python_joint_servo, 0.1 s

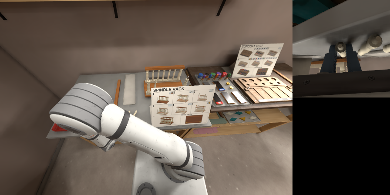R joints -82 44 130 -72 55 -8, 281 314 16, 74 -29 -60, 37 93 0, 16. Torso joints 482. Base. Camera -1 156 706, 62 5 -79, 8 -100 0
arm.servo_j([-1.426, 0.765, 2.265, -1.258, 0.954, -0.134])
arm.gripper.move(0.016)
torso.move(0.482)
base.move(0.000, 0.000, 0.000)

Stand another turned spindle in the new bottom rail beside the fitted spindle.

arm.servo_j([-1.425, 0.710, 2.281, -1.235, 0.966, -0.178])
arm.gripper.move(0.000)
